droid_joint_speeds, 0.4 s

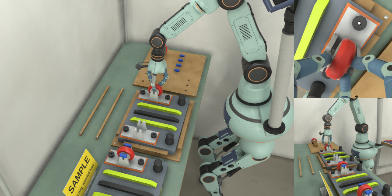R joints 3 13 114 7 43 94, 412 -3 103, 2 8 -100, -22 -97 -8, 30, tips 0 -27 146, 16 13 144, -16 13 144. Torso joints 234. Base. Camera 384 1141 1074, 5 -73 -68, -100 -7 1

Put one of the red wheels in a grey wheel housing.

[0.00, 0.00, 0.00, 0.00, 0.00, 0.00, 0.72, 0.000, 0.000, 0.000, 0.012, 0.001, 0.003, -0.012, 0.001, 0.003, 0.000, 0.000, 0.000, 0.000]
